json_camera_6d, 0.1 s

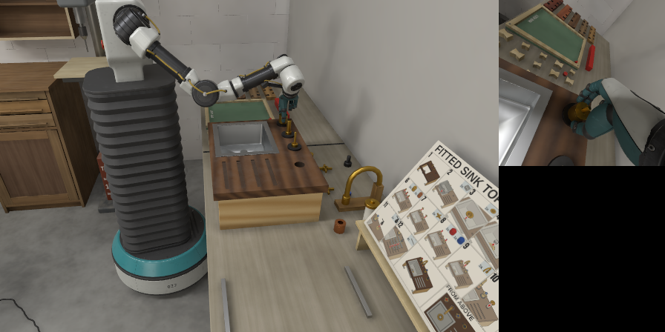R 139 -202 1444, -2 84 54, 3 -54 84, 36, tips 15 21 124, 24 73 125, 6 72 125, -10 40 66, -21 39 60. Base. Camera 786, 1 -84 -54
{"arm": {"position": [0.139, -0.202, 1.444], "rotation": [-0.999, -0.032, 0.019, 0.033, -0.541, 0.841], "gripper": 0.036, "thumb": [0.015, 0.021, 0.124], "index": [0.024, 0.073, 0.125], "middle": [0.006, 0.072, 0.125], "ring": [-0.010, 0.040, 0.066], "little": [-0.021, 0.039, 0.060]}, "base": [0.000, 0.000, 0.000]}

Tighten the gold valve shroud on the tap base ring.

{"arm": {"position": [0.140, -0.202, 1.444], "rotation": [-0.999, -0.035, 0.025, 0.040, -0.535, 0.844], "gripper": 0.034, "thumb": [0.015, 0.024, 0.124], "index": [0.024, 0.070, 0.125], "middle": [0.006, 0.070, 0.125], "ring": [-0.010, 0.040, 0.065], "little": [-0.021, 0.039, 0.060]}, "base": [0.000, 0.000, 0.000]}
